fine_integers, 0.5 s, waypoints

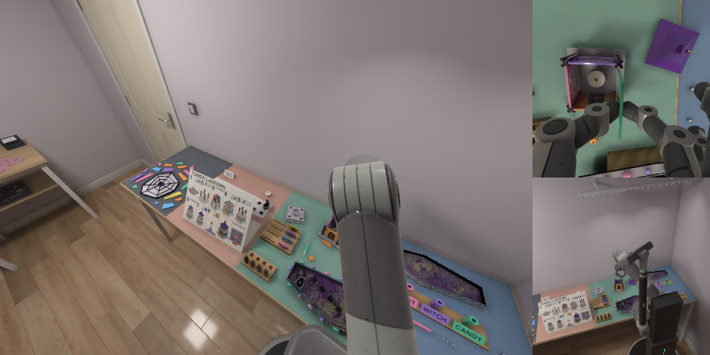R 624 143 170, -1 -9 -100, -18 -98 9, 0, tips 0 -13 175, 30 94 176, 0 9 178, -30 100 175. Base. Head 33 42. Camera 10 203 868, 62 41 -66, 55 -83 0
62375,14287,16960,30418,-2761,-108,0,0,-1309,17494,3034,9410,17588,0,868,17755,-3034,9969,17461,0,0,0,5834,7257

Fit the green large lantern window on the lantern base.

62375,14194,16134,30421,-2745,-104,12,0,-389,17134,3034,9415,17582,0,-674,17031,-3034,9932,17480,0,1,-3,5834,7257
